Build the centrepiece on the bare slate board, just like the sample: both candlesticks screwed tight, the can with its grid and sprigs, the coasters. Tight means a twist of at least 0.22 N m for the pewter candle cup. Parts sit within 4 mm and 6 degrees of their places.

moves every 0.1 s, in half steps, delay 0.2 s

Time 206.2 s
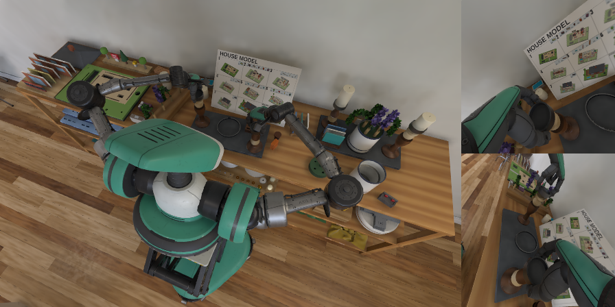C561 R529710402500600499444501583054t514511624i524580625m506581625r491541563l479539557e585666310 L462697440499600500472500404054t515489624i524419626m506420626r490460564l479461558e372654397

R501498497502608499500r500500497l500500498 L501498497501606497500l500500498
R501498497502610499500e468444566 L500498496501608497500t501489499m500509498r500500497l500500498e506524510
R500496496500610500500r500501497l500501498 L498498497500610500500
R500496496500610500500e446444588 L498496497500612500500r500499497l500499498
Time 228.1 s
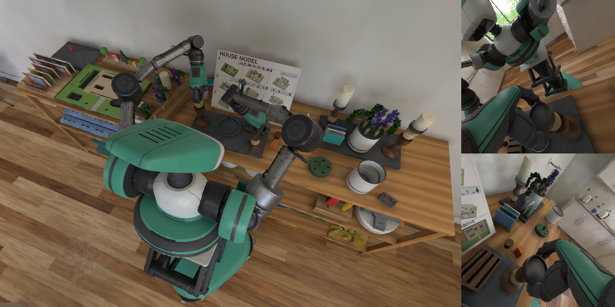C561 R529710401500600500596500472052t514514624i523581625m506580625r490543556l478542551e553638344 L463698439502600499503500600052t515489625i524422626m507423625r490457556l478458551e406656410

L496498505499502503500t500495500i500503500m500503500
L494496506500492504500t500501500i500499500m500499500e502488495
L496498505500452504500t500502500i500499500m501499500e470486492
L496498505499410503500t501502500i500499500m500499500
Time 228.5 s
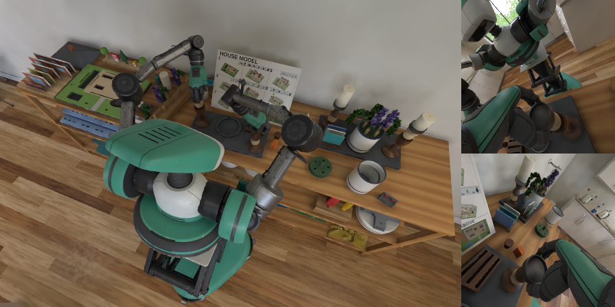C561 R529710401500600500596500472052t515513624i523581625m506580625r490543556l478542551e553638344 L463698439502600499504501600054t515490625i524420626m506422626r490457556l478458551e406656410

L495498503498390501500t501503500i500499500m500499500
L497500502497384499500t500504500i500495500m500495499r500501502l500501501e389520478
L499500503499384498500t500502500i499495500m500495499r500502503l500501503
L499498503499384498500t499500500i499495499r500503505l501503504
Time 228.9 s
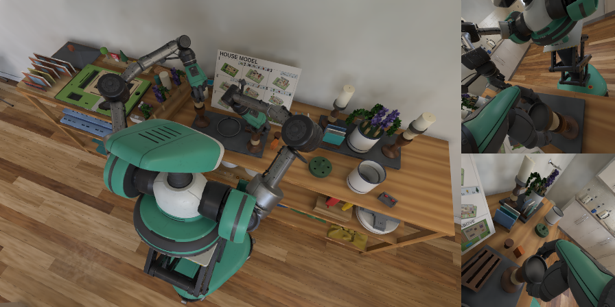C561 R529710401500600500596500472052t515514624i523581625m506580625r490543556l478542551e553638344 L462698440500600500446499584060t516493625i524417626m507417626r490457556l478458551e395655407

R499498503 L499498498499384498500i500499500m499499500r500502506l500501504
L501498497498384497500t500499500i500501500e424490446
Rt509527494 L501498497498390497500t500499500m500501500r500500504l500500502
L502498499498394497500m500501500
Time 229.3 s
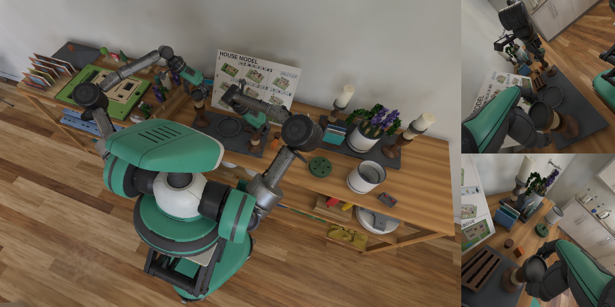C561 R529710401500600500596500472052t517513624i523581625m505580625r490543556l478542551e553638344 L462698440499600501402499517066t515494625i524413625m506413625r490460562l478460555e374657400

L502498499499398498500r500500502l501500502
L500500500497404499500e495484487
Rt508527494 L500500500498402501500l500500502e509498508
L500500500498396501500e528494521
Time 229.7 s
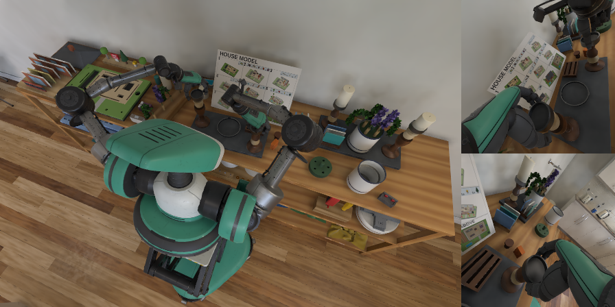C561 R529710401500600500596500472052t517514624i523581625m505580625r490543556l478542551e553638344 L462698440500600500416500445064t515493625i523414626m506414625r490460565l478460557e365653391

L501500502500392500500
L501500502500388500500
Rt507527495 L501498502499386503500e592438521
L498500501499386503500l501501501
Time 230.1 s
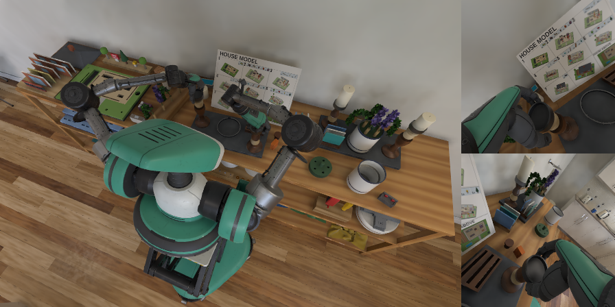C561 R529710401500600500596500472052t517514624i523582625m505580625r490543556l478542551e553638344 L462698440501600500475500403064t515493625i523414626m506414625r490460566l478460559e370651394

L500500500499406503500e590458513
L500500500499448503500
hold
L497500499
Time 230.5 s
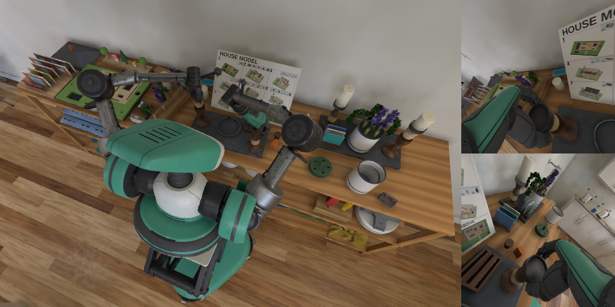C561 R529710401500600500596500472052t516513625i523581625m505580625r490543556l478542551e553638344 L462698440500600500544500410064t515493625i523414626m506414625r490460566l479461560e388640397

Rt506527495
L500500500500500500500
L500500500t500499500i500501500m500502500
R498498501 L500500500500502500500t500496500i500504500m500505500
L499500498500504500500m500505500
L499500498500506500500t500501500i500504500m500505500
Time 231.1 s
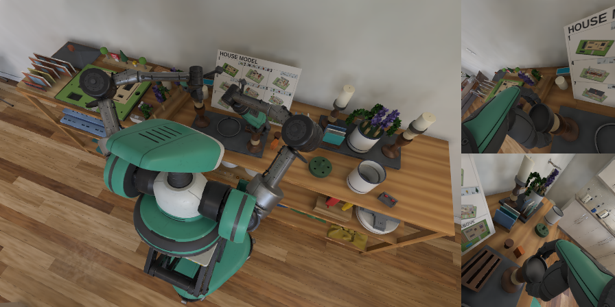C561 R529710401500600500596500471052t516513625i523581625m505580625r490543556l478542551e553638344 L462698440500600500547501411064t515493625i523414626m506414625r490460566l479461560e391639398

L500500500500510500500i500505500m500505500
L500500500500544500500m500505500
Rt505527495 L500500500500586500500i500505500m501500500e421532487
L498498497500610500500t500497500i500501500m500501500
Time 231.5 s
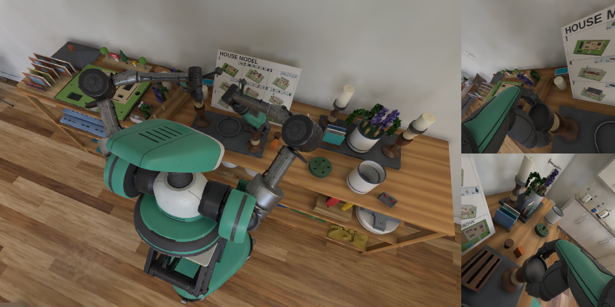C561 R529710401500600500596500471052t516514625i523581625m505580625r490543556l478542551e553638344 L462698440500600500542501409058t515492625i523419626m506420625r490460566l479461560e390640397

L498498497500614500500t500492500i500503500m500504499r500500498l500499498
L501500497502612499500t501487499i500506499m500507498r500500497l500500497e423564481
L501500497502610499500t501489499l501500497
L501498497501608497500t501488499i500509499m500509498r500500497l501500497
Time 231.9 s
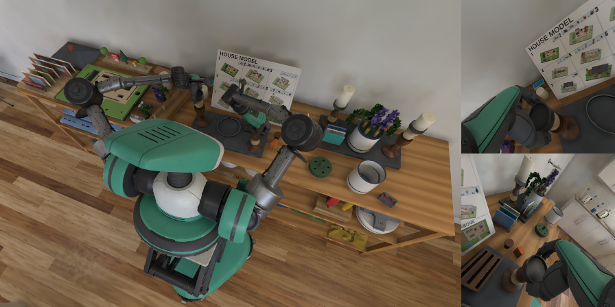C561 R529710401500600500596500471052t515514625i523582625m505581625r490543556l478542551e553638344 L462698440499600500475500403056t515490625i524419626m506420626r490460566l479461559e373649395

L499498498499606498500t501489499r500500497
L499498498499606498500l500500498
L498498497502608499500i499510499r500500497l500500498
L498498497502610499500
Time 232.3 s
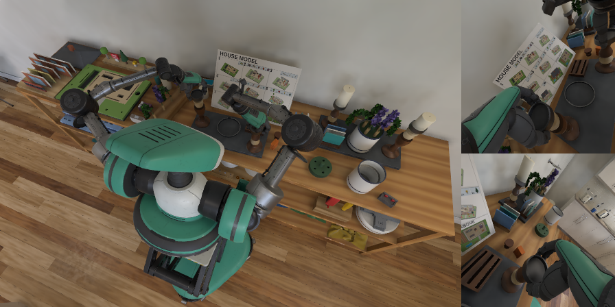C561 R529710401500600500596500471052t515514625i523581625m505581625r490543556l478542551e553638344 L462698440499600500415499448053t515488624i524419626m506420625r490460562l479461555e365660394

L498498497500612500500r500499497l500499498
L498498497498614501500
L498498497498616501500e595500550
L496498497498592501500r499499499l500499499
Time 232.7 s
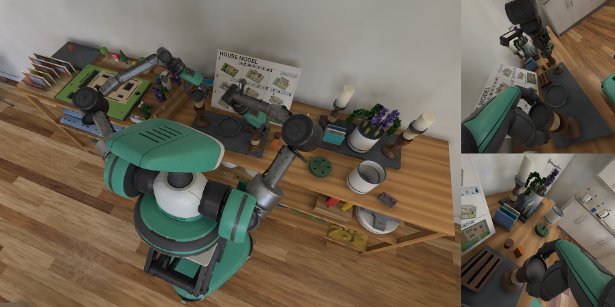C561 R529710401500600500596500471052t515513625i523581625m505581625r490543556l478542551e553638344 L463698440500600501403499523053t515488624i524419626m506420625r491460559l479460553e372664401

L496496497498548501500
hold
Li499509499r500499499l500499499
Rt505527494i499485499m501487497
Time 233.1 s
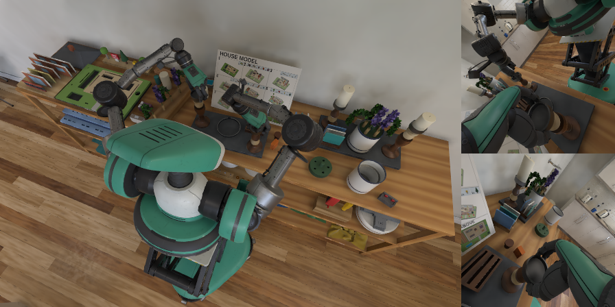C561 R529710401500600500596500471052t515513625i523581625m505580625r490543556l478542551e553638344 L463698440501600500434500575054t515489624i524420626m506421625r490459557l478459552e387664408

L497498499500502500500t502482498i499513498m500512497r500498499
L497498499500504500500t502476496i499515497m500514496
L495498498498510501500t502475496i499515498m500514496
L495496498498516501500
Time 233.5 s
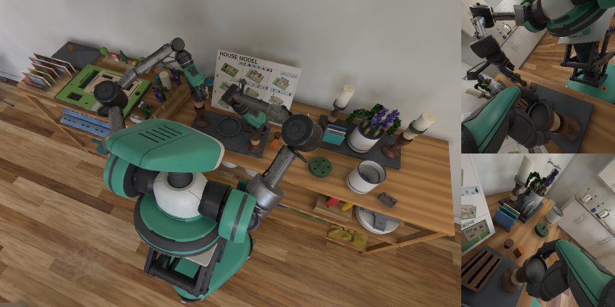C561 R529710401500600500596500471052t515514625i524581626m506581625r490543556l478542551e553638344 L463698440501600501435500576053t515489624i523420625m506421625r490457556l478458551e387664408

L496496500500520500500i499515498
L497496499501522502500
L497496499499522503500
L496496500498522501500e520494503
